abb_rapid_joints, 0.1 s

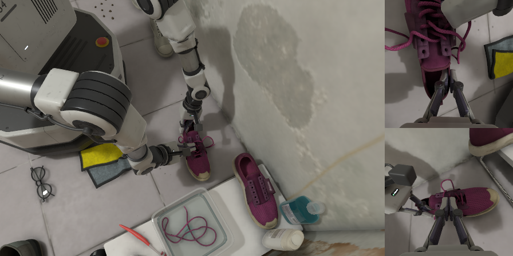R joints 99 -6 98 136 -53 28, 594 -76 122, 52 61 -60, 50 -79 -36, 2. L joints 97 -20 75 53 -30 -89, 541 6 66, -9 -35 -93, -85 -45 25, 3. Torso joints 30. Camera 648 -360 947, -8 40 -91, 95 32 5
T_ROB_R: MoveAbsJ [98.6,-6.4,97.7,136.0,-53.1,28.0], vmax, fine, tool0;
T_ROB_R: g_MoveTo 1.6;
T_ROB_L: MoveAbsJ [96.6,-20.1,75.1,52.9,-29.7,-88.6], vmax, fine, tool0;
T_ROB_L: g_MoveTo 3.3;
Set_torso [30.2];

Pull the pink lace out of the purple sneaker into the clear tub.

T_ROB_R: MoveAbsJ [101.4,-5.3,100.0,134.4,-52.8,28.7], vmax, fine, tool0;
T_ROB_R: g_MoveTo 0.2;
T_ROB_L: MoveAbsJ [95.9,-19.9,74.9,53.4,-29.7,-89.2], vmax, fine, tool0;
T_ROB_L: g_MoveTo 0.4;
